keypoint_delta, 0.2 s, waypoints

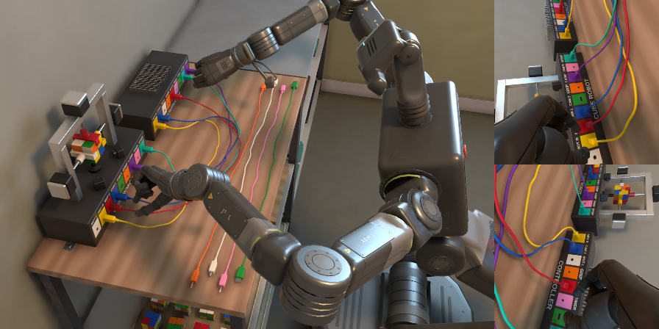R -130 841 1193, -55 65 52, -70 -1 -72, 13, tips 15 27 124, 15 66 126, 7 45 72, -10 41 64, -22 39 58. L -240 842 727, -73 65 -20, 28 1 -96, 12, tips 15 -28 124, 15 -67 125, 6 -42 72, -10 -40 66, -22 -40 58. Base. Camera 930, 0 70 71, 100 0 0

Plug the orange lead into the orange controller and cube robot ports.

R546496507540500522530500535t500500500i500500500m500500502r500500501l500500500 L537495482523500462513500447t500500500i500500500m500499502r500500500l500500502
